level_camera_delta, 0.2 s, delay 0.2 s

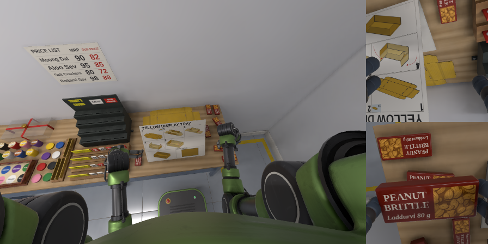R 298 841 341, 0 100 0, -99 0 -12, 100, tips 0 -57 146, 12 59 147, -12 59 147. L -293 740 268, 15 88 46, -96 2 27, 104, tips 0 61 145, 12 -60 147, -12 -60 147. Base. Camera 985, 0 85 53, 100 0 0

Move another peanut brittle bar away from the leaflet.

R502520500500500500485t500514501i500488501m500489501 L502519500t500500501i500500500m500500500 B500499500
